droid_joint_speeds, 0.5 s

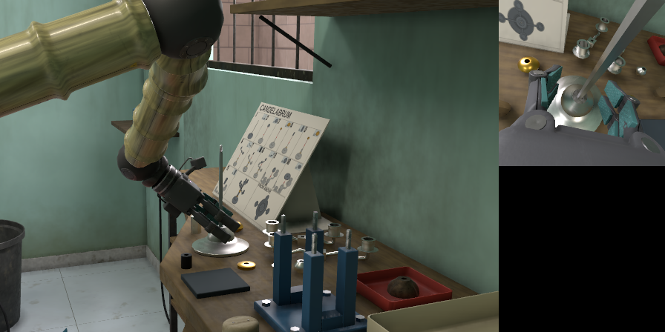R joints 113 12 54 113 -129 -77 -55, 762 54 872, 75 -17 -64, -22 -97 0, 75. Torso joints 561. Camera 282 -1122 1259, 41 89 -20, 91 -41 1

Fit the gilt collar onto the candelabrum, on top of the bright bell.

[0.08, 0.00, 0.06, 0.12, 0.08, -0.08, 0.04, 0.33, -0.002]
